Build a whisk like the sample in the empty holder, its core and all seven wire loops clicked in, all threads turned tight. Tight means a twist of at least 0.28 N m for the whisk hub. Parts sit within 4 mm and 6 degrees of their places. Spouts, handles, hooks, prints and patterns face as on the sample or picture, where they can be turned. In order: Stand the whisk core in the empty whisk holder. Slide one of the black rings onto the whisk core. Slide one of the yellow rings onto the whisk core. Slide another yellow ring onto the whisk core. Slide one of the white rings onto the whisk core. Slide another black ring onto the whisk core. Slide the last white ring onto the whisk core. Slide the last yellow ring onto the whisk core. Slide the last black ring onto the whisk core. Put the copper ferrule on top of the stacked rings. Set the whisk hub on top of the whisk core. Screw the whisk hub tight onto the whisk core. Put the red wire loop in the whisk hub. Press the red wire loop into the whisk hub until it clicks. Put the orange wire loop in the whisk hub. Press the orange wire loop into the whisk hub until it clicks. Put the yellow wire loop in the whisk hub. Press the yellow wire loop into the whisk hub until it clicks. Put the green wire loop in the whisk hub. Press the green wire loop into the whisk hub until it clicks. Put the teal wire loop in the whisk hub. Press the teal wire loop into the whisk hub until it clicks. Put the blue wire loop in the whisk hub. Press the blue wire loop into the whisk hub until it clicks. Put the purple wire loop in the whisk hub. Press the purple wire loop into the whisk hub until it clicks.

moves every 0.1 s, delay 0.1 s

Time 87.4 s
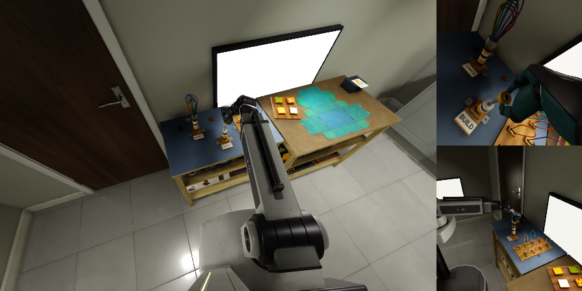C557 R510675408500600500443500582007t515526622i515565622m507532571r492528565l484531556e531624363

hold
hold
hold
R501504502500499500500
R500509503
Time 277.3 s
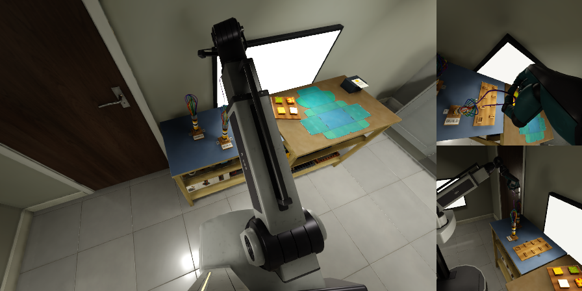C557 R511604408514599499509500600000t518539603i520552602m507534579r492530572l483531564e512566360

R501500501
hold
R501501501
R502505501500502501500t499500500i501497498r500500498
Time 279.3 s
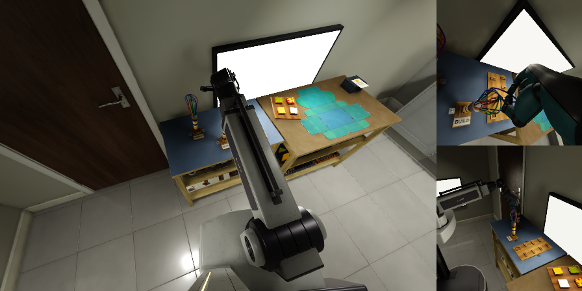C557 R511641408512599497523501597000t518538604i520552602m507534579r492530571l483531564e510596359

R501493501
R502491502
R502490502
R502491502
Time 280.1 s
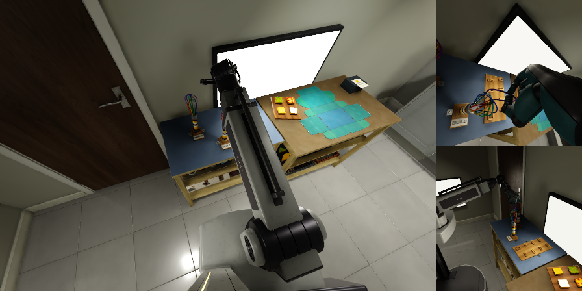C557 R512632409512599497522501598000t518538604i520552602m507534579r492530571l483531564e511589360

R502484504
R502484503
R501484502
R501483502
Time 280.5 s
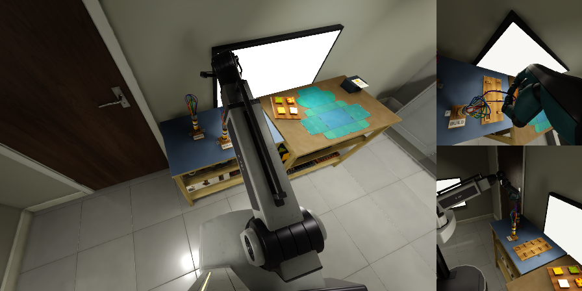C557 R512625410512599497522501598000t518538604i520552602m507534579r492530571l483531564e511583361

R501483502
R501483502
R501484502
R500484501
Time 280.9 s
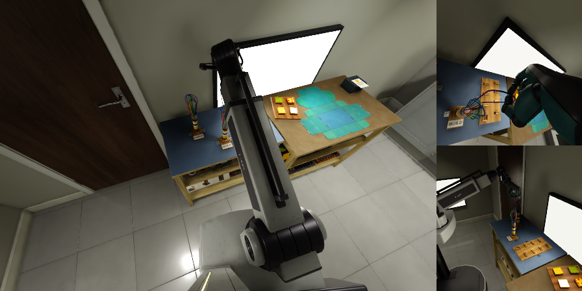C557 R512617410512599497522501598000t518538604i520552602m507534579r492530571l483531564e511577362

R500483500
R500484500
R500484500
R500484500
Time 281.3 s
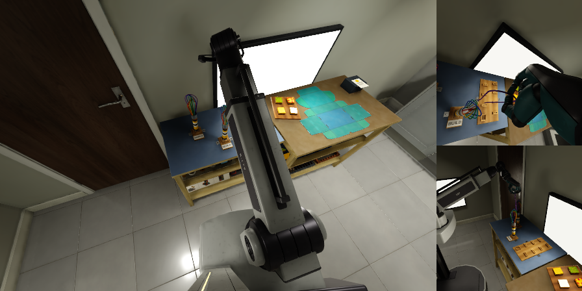C557 R512609410512599497522501598000t518538604i520552602m507534579r492530571l483531564e510570362

R501486500
R501492501
hold
hold
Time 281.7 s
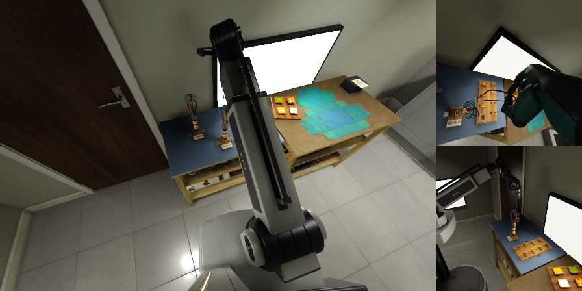C557 R512606409512599497522501598000t518538604i520552602m507534579r492530571l483531564e510567362

hold
R501500500499500500500t500502499i500499500
R501501499498500500500
R500501499497499500500
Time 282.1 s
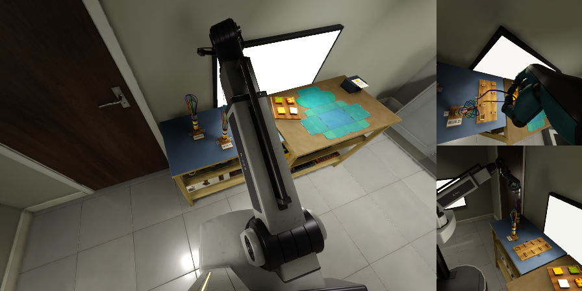C557 R511606409512599495522502598000t518539604i520552602m507534579r492530571l483531564e510567363

R500501498496498499500
R501501498495498499500
R501502498496499499500
R501501499497499499500
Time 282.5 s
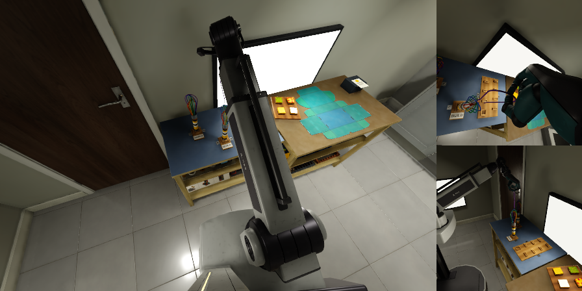C557 R511607408513599490520508598000t518539604i520552603m507534579r492530571l483531564e510566364

R500501499497499500500
hold
R501500501
hold
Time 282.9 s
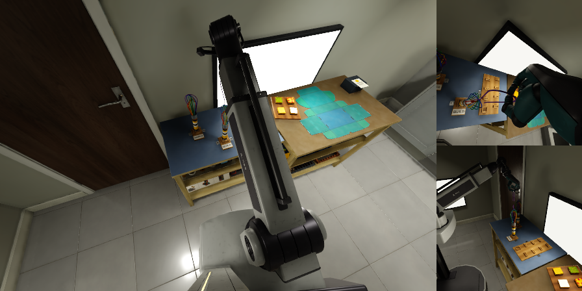C557 R511607407513598487519510598000t518539604i520552603m507534579r492530571l483531564e510566365

hold
R501504501
R501507501501500501500
R502508501501501501500
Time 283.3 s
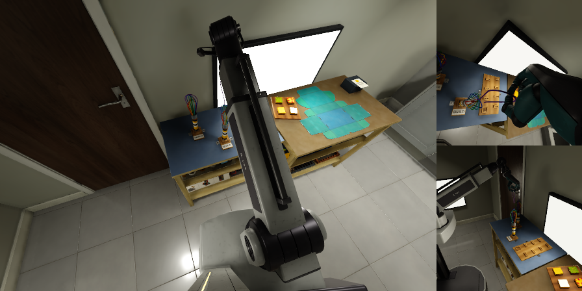C557 R511609407513598488519509598000t518539604i520552603m507534579r492530571l483531564e510567364

R502509501500502501500
R501509501500503501500
R501509501501503501500
R501509501501503500500
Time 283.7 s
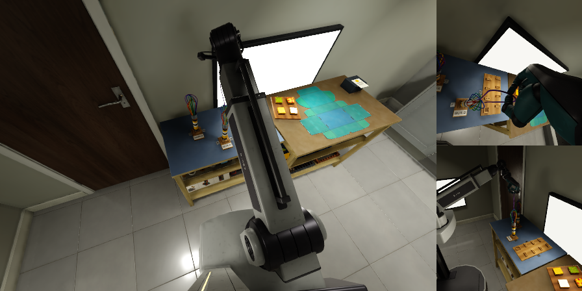C557 R511613407511599488523509597000t518539604i520552603m507534579r492530571l483531564e510571364

R502509501500504500500
R501508500500505500500
R501507500500504500500
R501505501
